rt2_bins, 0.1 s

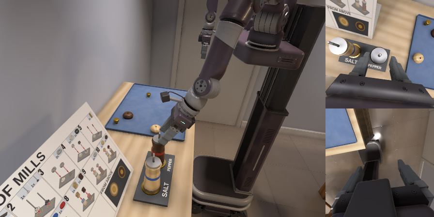R 266 -211 1064, 0 0 -100, 0 -100 0, 94. L 396 553 988, 50 4 -87, 8 -100 0, 54. Base. Camera 347 1103 1431, 9 -85 -52, -98 -16 8

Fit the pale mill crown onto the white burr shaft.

0 128 128 128 128 128 128 0 120 119 130 128 128 126 108 128 128 128
